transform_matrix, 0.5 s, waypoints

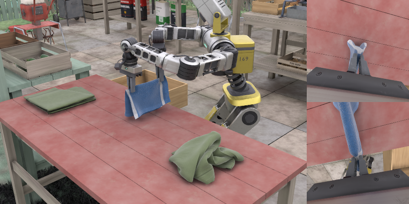R 364 177 965, -2 0 -100, 63 -77 -1, 9. L 504 288 960, 0 1 -100, 63 -78 -1, 8. Base. Camera 453 1923 1609, -3 -91 -40, -100 4 -3
right matrix: 0.775 0.632 -0.021 0.364 0.632 -0.775 0.000 0.177 -0.016 -0.013 -1.000 0.965; gripper: 0.009
left matrix: 0.780 0.625 0.004 0.504 0.625 -0.780 0.011 0.288 0.010 -0.006 -1.000 0.960; gripper: 0.008
base: 0.000 0.000 0.000

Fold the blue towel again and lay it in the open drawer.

right matrix: 0.655 0.755 -0.019 0.392 0.755 -0.656 0.000 0.128 -0.012 -0.014 -1.000 0.978; gripper: 0.006
left matrix: 0.669 0.743 0.003 0.509 0.743 -0.669 0.009 0.263 0.008 -0.004 -1.000 0.977; gripper: 0.006
base: 0.000 0.000 0.001
